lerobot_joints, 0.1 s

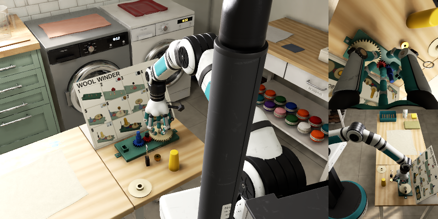R joints -6 61 71 1 55 -87, 688 73 95, -11 1 -99, -5 100 1, 37, tips 0 -26 147, 25 -8 146, 16 22 146, -16 22 147, -25 -8 147. Torso joints 759. Base. Camera -313 341 960, 77 -23 -59, -28 -96 0
{"j1.pos": -6.2, "j2.pos": 60.8, "j3.pos": 70.6, "j4.pos": 1.3, "j5.pos": 54.7, "j6.pos": -87.5, "grip.pos": 24, "thumb_x.pos": 0.0, "thumb_y.pos": -26.4, "thumb_z.pos": 146.6, "index_x.pos": 25.2, "index_y.pos": -8.5, "index_z.pos": 146.1, "middle_x.pos": 16.2, "middle_y.pos": 21.6, "middle_z.pos": 146.2, "ring_x.pos": -15.6, "ring_y.pos": 21.6, "ring_z.pos": 146.5, "little_x.pos": -25.0, "little_y.pos": -8.2, "little_z.pos": 146.5, "t1.pos": 759.4, "forward.pos": 0.0, "left.pos": 0.0, "turn_left.pos": 0.0}

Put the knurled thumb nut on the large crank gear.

{"j1.pos": -8.0, "j2.pos": 57.7, "j3.pos": 77.2, "j4.pos": 2.1, "j5.pos": 54.2, "j6.pos": -99.4, "grip.pos": 24, "thumb_x.pos": 0.0, "thumb_y.pos": -26.2, "thumb_z.pos": 146.8, "index_x.pos": 25.8, "index_y.pos": -8.8, "index_z.pos": 146.0, "middle_x.pos": 16.8, "middle_y.pos": 21.9, "middle_z.pos": 146.2, "ring_x.pos": -14.9, "ring_y.pos": 21.2, "ring_z.pos": 146.3, "little_x.pos": -25.0, "little_y.pos": -8.1, "little_z.pos": 146.1, "t1.pos": 759.4, "forward.pos": 0.0, "left.pos": 0.0, "turn_left.pos": 0.0}
